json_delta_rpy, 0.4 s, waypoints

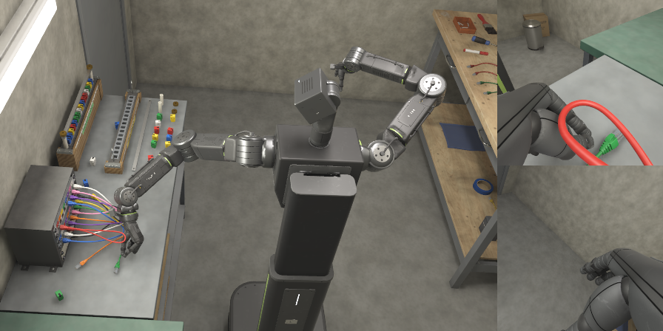R 545 -159 353, 0 0 -100, 100 0 0, 81, tips 13 -10 103, 18 89 104, 3 90 105, -11 90 102, -24 88 86. L -98 625 41, -50 43 -75, 46 87 20, 0, tips 12 -33 104, 14 -42 105, 5 -37 60, -8 -34 53, -18 -33 48. Base. Camera -1159 343 1588, 70 -7 -71, -2 -100 8

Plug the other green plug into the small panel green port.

{"right": {"position": {"x": -0.1, "y": 0.3, "z": 0.1}, "rotation": {"roll": 0.1, "pitch": -0.1, "yaw": 0.0}}, "left": {"position": {"x": -20.1, "y": 12.3, "z": -9.9}, "rotation": {"roll": 0.1, "pitch": 0.1, "yaw": -0.3}, "thumb": {"thumb_x": 0.0, "thumb_y": -5.1, "thumb_z": -2.0}, "index": {"index_x": 0.9, "index_y": 3.9, "index_z": -1.0}, "middle": {"middle_x": 0.0, "middle_y": 0.0, "middle_z": -1.5}, "ring": {"ring_x": 0.0, "ring_y": -1.0, "ring_z": -1.0}, "little": {"little_x": 0.0, "little_y": 0.0, "little_z": -1.0}}}
